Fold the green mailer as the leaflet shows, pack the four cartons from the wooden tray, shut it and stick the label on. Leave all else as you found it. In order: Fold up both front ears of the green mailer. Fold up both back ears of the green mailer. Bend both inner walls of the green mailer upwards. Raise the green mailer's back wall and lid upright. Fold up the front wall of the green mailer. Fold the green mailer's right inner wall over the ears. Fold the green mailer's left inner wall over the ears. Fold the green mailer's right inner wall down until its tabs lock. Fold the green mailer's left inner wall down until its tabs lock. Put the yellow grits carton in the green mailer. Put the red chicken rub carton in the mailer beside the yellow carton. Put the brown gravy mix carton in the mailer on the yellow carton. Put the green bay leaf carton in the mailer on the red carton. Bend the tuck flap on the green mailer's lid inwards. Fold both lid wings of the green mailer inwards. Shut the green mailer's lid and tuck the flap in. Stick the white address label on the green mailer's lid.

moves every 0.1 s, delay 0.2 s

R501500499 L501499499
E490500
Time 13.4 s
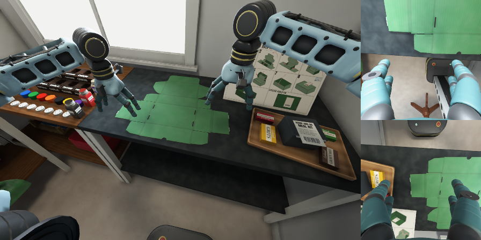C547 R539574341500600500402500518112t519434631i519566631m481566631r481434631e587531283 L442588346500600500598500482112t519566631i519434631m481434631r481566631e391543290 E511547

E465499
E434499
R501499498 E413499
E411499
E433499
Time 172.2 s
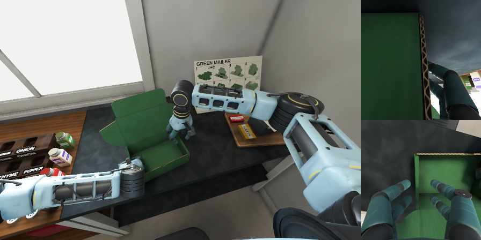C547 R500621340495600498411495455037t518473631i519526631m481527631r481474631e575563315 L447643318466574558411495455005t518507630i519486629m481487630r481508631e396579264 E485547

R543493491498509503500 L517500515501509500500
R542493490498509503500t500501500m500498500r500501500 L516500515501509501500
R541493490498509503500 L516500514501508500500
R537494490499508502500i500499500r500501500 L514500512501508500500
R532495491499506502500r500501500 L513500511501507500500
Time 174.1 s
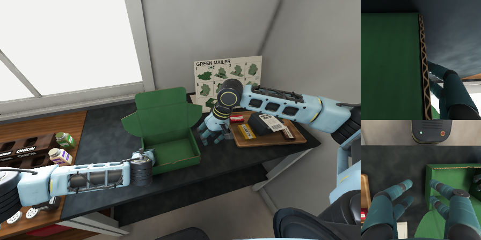C547 R528616334487599497404486474030t518477631i519523631m481523631r481477631e603559299 L458643329479574564404495474005t518507630i519485629m481487630r481508631e401578269 E485547

R499500499 Lt500502500i500497500m500497500r500503500
Lt500504500i500495500m500495500r500504500
Lt500514500i500489501m500489500r500514499
L500501500502500500500t500515501i500492502m500493501r500514500
L499498500502500499500t500510501i500497502r500509500
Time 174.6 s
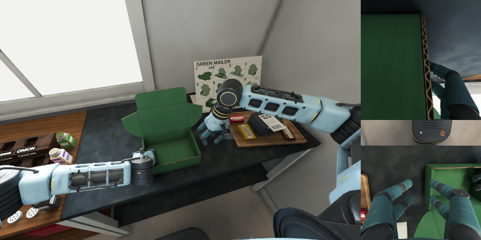C547 R528616334487599497404486474030t518477631i519523631m481523631r481477631e603559299 L458643329479574564403495474013t518511630i519482629m481483630r481512631e402578270 E485547

L499492500498499497500t500503500
L499485499492499496500
L500479498486499494500
L500475497481499492500
L501472496478500492500
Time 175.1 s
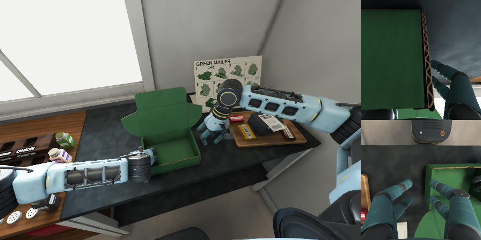C547 R528616334487599497404486474030t518477631i519523631m481523631r481477631e603559299 L458641329482578560403498474030t518523631i519477631m481477631r481523631e400576269 E485547

L500471494477500492500
L500470492477500492500
L498469490477500492500
L491468482478501489500
L483467474480502486500
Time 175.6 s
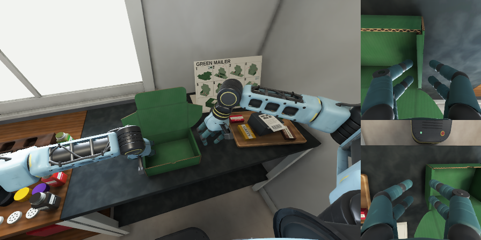C547 R528616334487599497404486474030t518477631i519523631m481523631r481477631e603559299 L459631326491594534404500474030t518523631i519477631m481477631r481523631e398569270 E485547

L477468467481502484500
L475469465483502484500e470487470
L481478474487501488500
L489487485
hold
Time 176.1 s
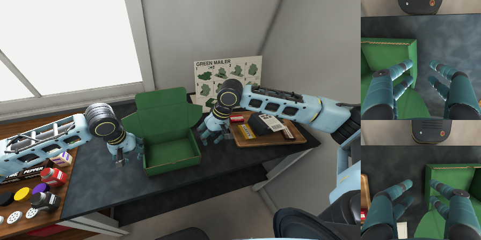C547 R528616334487599497404486474030t518477631i519523631m481523631r481477631e603559299 L453618315510599509404512475030t518523631i519477631m481477631r481523631e389565263 E485547

hold
hold
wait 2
L499500498
L499500498
L499500497
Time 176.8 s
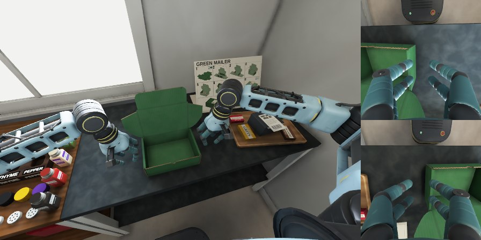C547 R528616334487599497404486474030t518477631i519523631m481523631r481477631e603559299 L451616313514599504404514474030t518523631i519477631m481477631r481523631e386563260 E485547

hold
hold
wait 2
R493508507501501497500 L503508511499500504500
R485516515502501493500 L507516523498501508500
R479524522503502490500 L510524534497501511500
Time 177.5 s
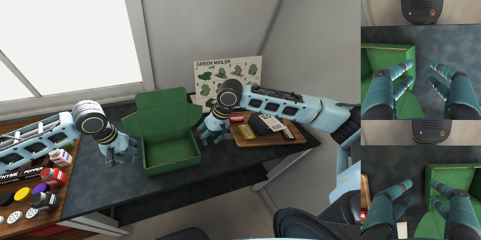C547 R528616334487599497404486474030t518477631i519523631m481523631r481477631e603559299 L451616313514599504404514474030t518523631i519477631m481477631r481523631e386563259 E485547

R478526523503501489500 L511526536498501511500
R484523517503501491500 L508523526499501508500
R491518508 L505519513
R496513501 L502515503
R499509499 L500512499
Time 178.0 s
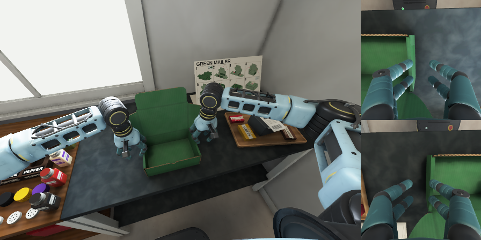C547 R522625341498600499403498475030t518477631i519523631m481523631r481477631e591563307 L453625323502600500403502475030t518523631i519477631m481477631r481523631e397565270 E485547

R499507499 L500511499
R500506500 L500511500
R500506500 L499513500i500499500
R500506500 L498516500i500498501m500498501
hold
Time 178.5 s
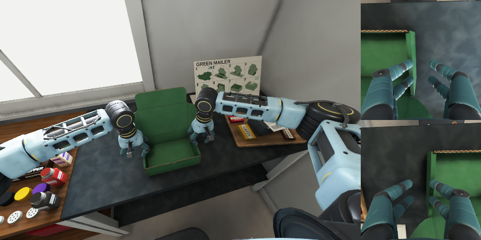C547 R521629342500600501403500475030t518477631i519523631m481523631r481477631e589565309 L454629325501600501403501475028t518523631i519479630m481478630r481523631e399567272 E485547

R500506500 Li500496502m500496502
L497515499i500496503
Li500495503
Lm500495503
Ri500501501 Li500494504m500494503
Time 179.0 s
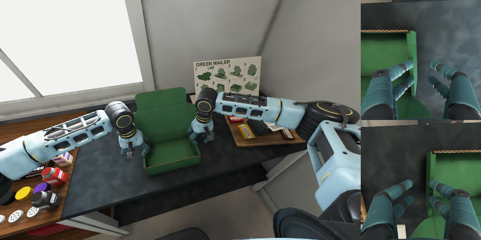C546 R520629343499600501403499476030t518477631i519522630m481523631r481477631e589565310 L454629327503600502403503476028t518523631i519479629m481479630r481523631e398568273 E485547

hold
Li500493504m500493503
R500502500i500502502m500501501 L498510499i500493504m500493503
R500496500 L498501499i500492504
R502489498500500500500 L497491497i500492504m500493503
R506481494500500502500 L496481492500500501500i500493504m500493503
R515472484499500506500 L494471480501500496500m500496501
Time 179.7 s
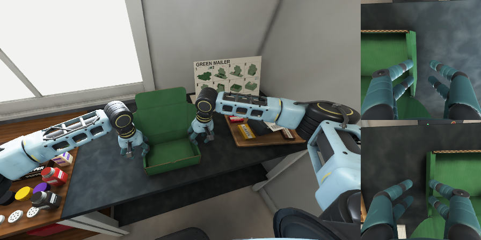C547 R521629343499600500403499475030t518477631i519522631m481523631r481477631e589565310 L454629326503600501403503476029t518523631i519478631m481478631r481523631e398568272 E485547

R526465472497500511500i500499499 L490462463503500490500i500502499m500502499e465487468
R527468469497500512500 L489466460503500489500i500505497m500504498e464489464
R519478478 L492477470502500492500i500505497m500504498e475493473
R509490489 Lm500503499e489498487
hold
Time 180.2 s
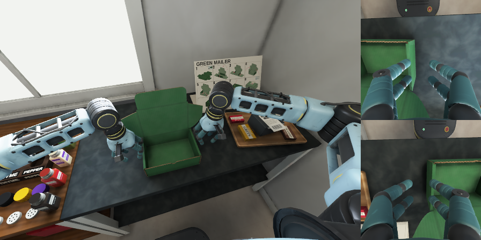C547 R527619336490599499403490476031t518477631i519523632m481524632r481477631e600561301 L451619317510599503404510476033t518523631i519474633m481474632r481523631e389564263 E485547

Rm500499499
hold
hold
hold
R500499498
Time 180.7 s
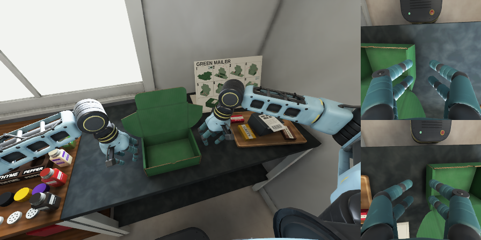C547 R529616333487599497404486476030t518477631i519523631m481523631r481477631e604559298 L451616313513599503404514476030t518523631i519477631m481477631r481523631e387563259 E485547

hold
R501500498
hold
L500499498
hold
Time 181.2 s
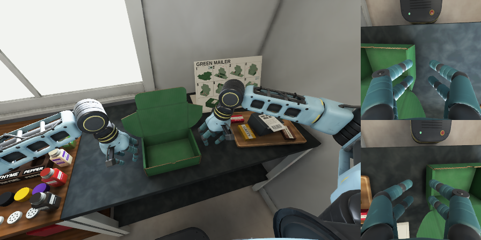C547 R529616333487599497404486476030t518477631i519523631m481523631r481477631e604559298 L451616313513599503404514476030t518523631i519477631m481477631r481523631e387563260 E485547

hold
B500499500
B501492504
B502480512
R502500500 B504466520
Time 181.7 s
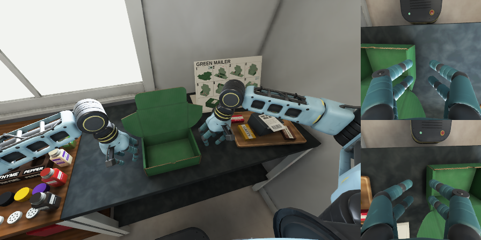C547 R530616333487599497404486476030t518477631i519523631m481523631r481477631e604559298 L451616313513599503404514476030t518523631i519477631m481477631r481523631e387563260 E485547

L505500501500500500500 B505454526
B506447530
B506446532
B506449530
B505457526
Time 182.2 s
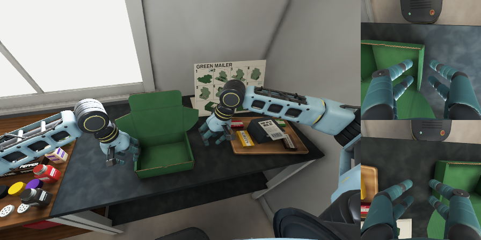C547 R530616333487599497404486476030t518477631i519523631m481523631r481477631e604559298 L451616313514599503404514476030t518523631i519477631m481477631r481523631e387563260 E485547

B504468519
B502481511
hold
hold
hold
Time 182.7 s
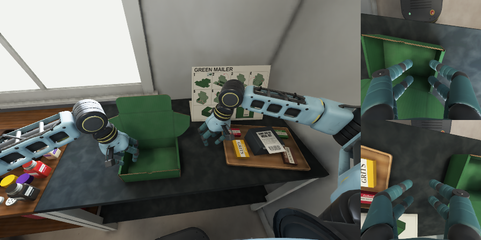C547 R529616333486599497404486476030t518477631i519523631m481523631r481477631e602559297 L450616313513599503404514476030t518523631i519477631m481477631r481523631e385563259 E485547

L500499499
hold
hold
hold
hold
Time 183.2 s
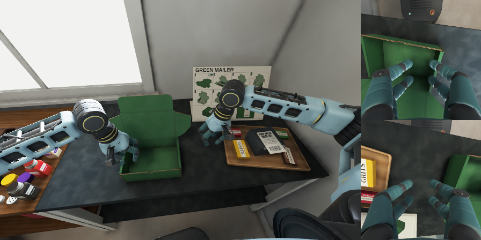C547 R530616333487599497404486476030t518477631i519523631m481523631r481477631e604559298 L451616313514599503404514476030t518523631i519477631m481477631r481523631e387563260 E485547

hold
R516500502500503498500t500490500i500511500m500511500r500490500 L473497501501504493500
R532501505500506497500t500478500i500523500m500523500r500478500 L446493503502507486500
R545501506501508496500t500478500i500522500m500523500r500478500 L424491504503510481500
R550502506501509495500 L418490502504511480500
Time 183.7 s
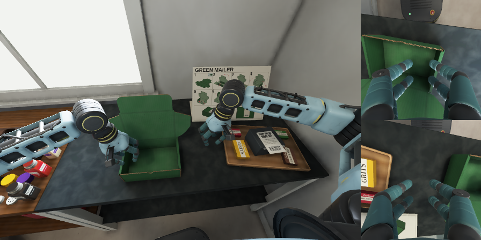C547 R530616333487599497404487476034t518475631i519525631m481524631r481475631e604559297 L449616313515599503404516477030t518523631i519477631m481477631r481523631e386563258 E485547

R556507508501510494500m500507500 L430491502504509483500
R562514510500511493500 L447493502504507487500
R569521512500512493500 L470496502
R569525511501512493500 L486498501
R553519507501509494500 L495499499500501499500
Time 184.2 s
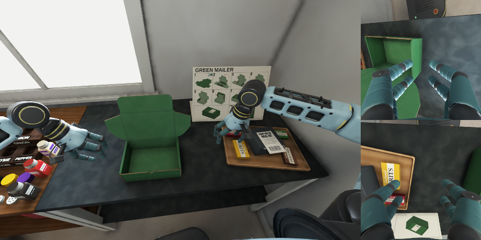C547 R551618337493600499401493489077t518453631i519546631m481547631r481454631e613557288 L422612315539592504409540490030t518523631i519477631m481477631r481523631e377563240 E485547

R530511503
hold
L500500499
hold
hold
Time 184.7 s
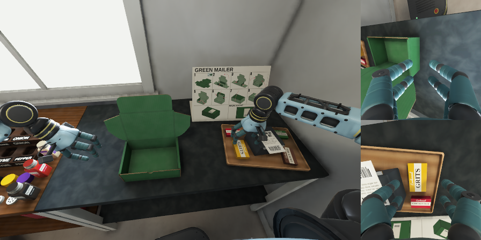C547 R569625340500600500400500500078t518453631i519547631m481547631r481453631e616556281 L418612315542590504410543492030t518523631i519477631m481477631r481523631e376563239 E485547

hold
hold
R499499500 L500500500
hold
hold
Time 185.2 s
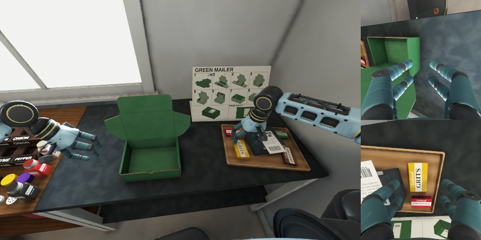C547 R570625340500600500400500500078t518453631i519547631m481547631r481453631e616556281 L418612315542590504410543492030t518523631i519477631m481477631r481523631e376563239 E485547

hold
hold
R501515500500501500500
R501530500
R500541501
R500542501
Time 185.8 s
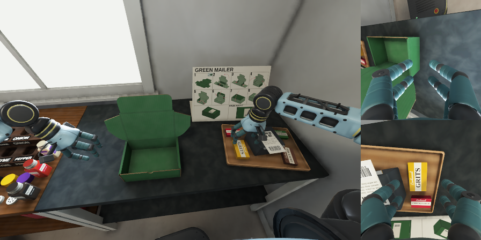C547 R570626340500600500400500500078t518453631i519547631m481547631r481453631e616556281 L418612316542590504410543492030t518523631i519477631m481477631r481523631e376563239 E485547

R500537500
R500530499
R500524499
R500520498
R501515499
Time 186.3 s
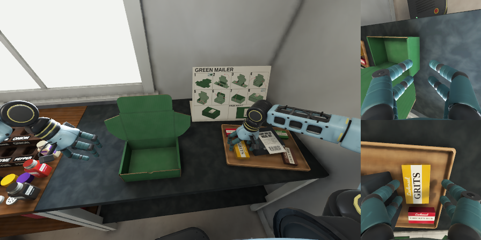C547 R570642341500600500400500501078t518453631i519547631m481547631r481453631e614560284 L418612315542591504410543492030t518523631i519477631m481477631r481523631e376563239 E485547

hold
hold
R501501499
hold
Rm500501500
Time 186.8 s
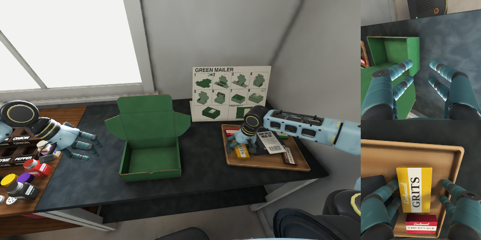C547 R570647341501600500400501501078t518453631i519547631m481546631r481453631e613562286 L418612316542590504410543492030t518523631i519477631m481477631r481523631e376563239 E485547

Rt500504500i500496500m500496500r500505500
hold
Rt500504500i500496500m500496500
Rt500504500i500496500m500495500r500505500
Rt500504500i500495500m500495500r500505500
Rt500504500m500495500r500505500
Rt500505500i500495500m500495500r500505500
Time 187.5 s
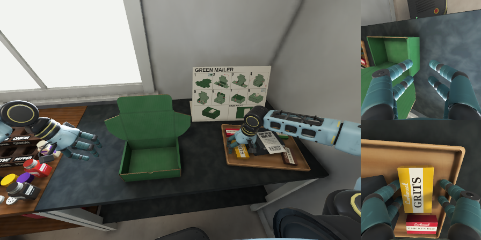C547 R570647341501600500400501501069t518457631i519542631m481542631r481458631e613562286 L418612315542590504410543492030t518523631i519477631m481477631r481523631e376563239 E485547

Rt500505500i500495500m500495500r500505500
Rt500505500i500495500m500495500r500505500
Rt500505500i500495500m500495500r500505500
Rt500501500i500495500m500499500r500505500
Rt500501500i500498500m500498500r500502500
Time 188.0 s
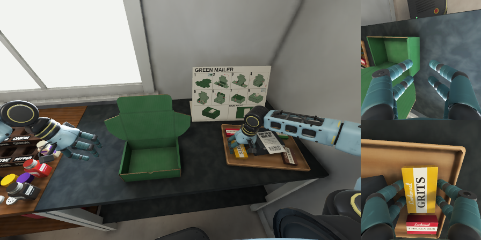C547 R570647341500600500400500501055t518464631i519536631m481536631r481465631e613562285 L418612315542590504410543492030t518523631i519477631m481477631r481523631e376563239 E485547

Rt500505499i500493499m500492499r500507499
Rt500509499i500488498m500486498r500512498
Rt500510498i500486497m500485497r500514497
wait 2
R500488499t500508499
R499476499
R494461498
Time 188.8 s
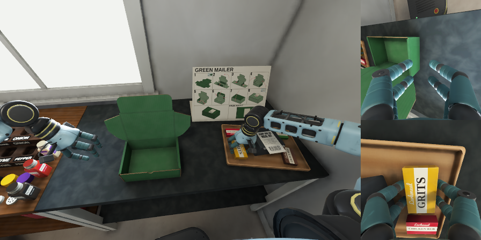C547 R570647341500600500400500501050t518467631i519533631m481534631r481467631e613562285 L418612315542590504410543492030t518523631i519477631m481477631r481523631e376563239 E485547

R486453495
R473451492
R461454487e495494510
R451459485e490495518
R444465483500499500500e483500525
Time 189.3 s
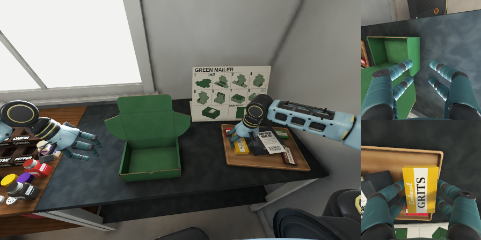C547 R564632340500600501400500501051t518467631i519533631m481534631r481467631e615559284 L418612315542591504410543492030t518523631i519477631m481477631r481523631e376563239 E485547

R436476481500498500500e477504532
R429487479
R424495478500498500500
R422499477499498501500
R422499476499497501500
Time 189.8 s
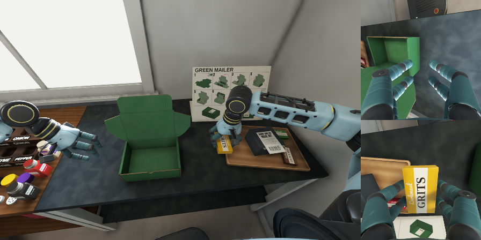C547 R540621333501600501400501499051t518467631i519533631m481534631r481467631e608559293 L418612315542591504410542492030t518523631i519477631m481477631r481523631e376563239 E485547

R422499477e441512539
R423499482500498501500e435508536
R423499489
R424499494
R425500497500499501500
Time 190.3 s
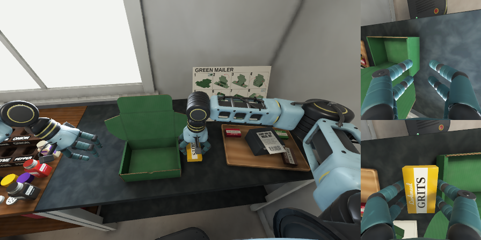C547 R509621325501600500400501496051t518467631i519533631m481534631r481467631e587564310 L418612315542591504410542492030t518523631i519477631m481477631r481523631e376563239 E485547

R425500498
R425500498
R427501498501499501500
R432505498
R442515498
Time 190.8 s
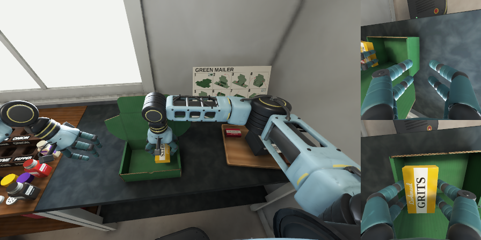C547 R479621324501600499400501495051t518467631i519533631m481534631r481467631e558567317 L418612315542591504410543492030t518523631i519477631m481477631r481523631e376563239 E485547

R454522497
R471520498
hold
R496505500
hold
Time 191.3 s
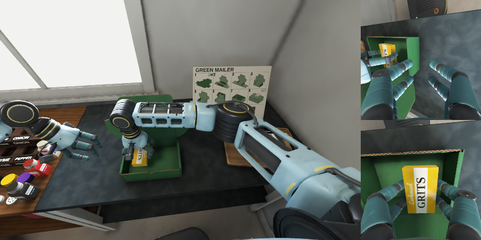C547 R459627322501600500400501495051t518467631i519533631m481534631r481467631e535569314 L419612315542590504410543492030t518523631i519477631m481477631r481523631e377563239 E485547

hold
hold
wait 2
R503499500
hold
hold
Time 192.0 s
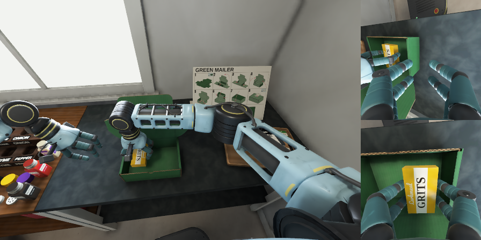C547 R458628323500600500400500495051t518467631i519533631m481534631r481467631e534569313 L419612315543590504410543492030t518523631i519477631m481477631r481523631e377563239 E485547

hold
R501499500
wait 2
R501512500e498501499
R501525501
R501536501500499500500
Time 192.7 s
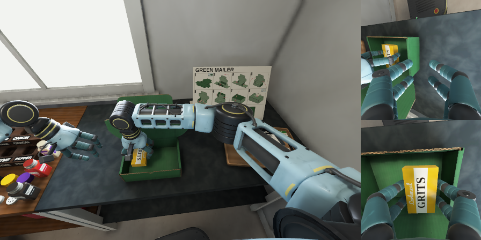C547 R458628323500600500400500495051t518467631i519533631m481534631r481467631e534569313 L419612315543590504410543492030t518523631i519477631m481477631r481523631e377563239 E485547

R501539501
R501536500
R501529500
R502522500
R501516500
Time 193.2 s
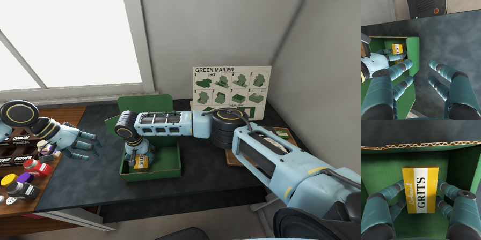C547 R458641324501600500400501494051t518467631i519533631m481534631r481467631e532574311 L419612315542590504410543492030t518523631i519477631m481477631r481523631e377563239 E485547

R501510499
R501505499
hold
hold
hold
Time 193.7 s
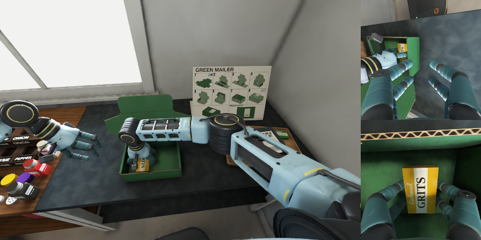C547 R458647324501600500400501494051t518467631i519533631m481534631r481467631e532577310 L419612315542590504410543492030t518523631i519477631m481477631r481523631e377563239 E485547

Rt500506499i500490498m500490498r500510498
Rt500502500i500497500m500496500r500503500
Rt500499500i500501500m500501500r500499500
Rt500497500i500503500m500503500r500497500
Rt500495500i500505500m500505500r500495500
Rt500495500i500505500m500505500r500494500
Rr500496500
Ri500502500m500501500
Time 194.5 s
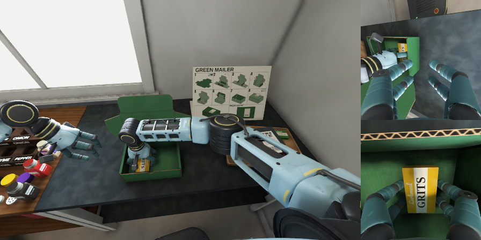C547 R458648324501600500400501494059t518462631i519537631m481538631r481463631e532577310 L419612315543590504410543492030t518523631i519477631m481477631r481523631e377563239 E485547

R501497500
R501486499
R501471499
R501453499
R505442499
R522443501500502500500e524475515
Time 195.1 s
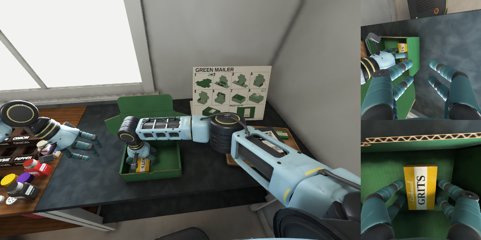C547 R458644324501600500400501494064t518460631i519540631m481540631r481460631e532576310 L419612315543590504410543492030t518523631i519477631m481477631r481523631e377563239 E485547

R542451502500504500500
R564468502499511500500
R578483501499518500500
R586493500499523500500
R588498500499525499500e582498493
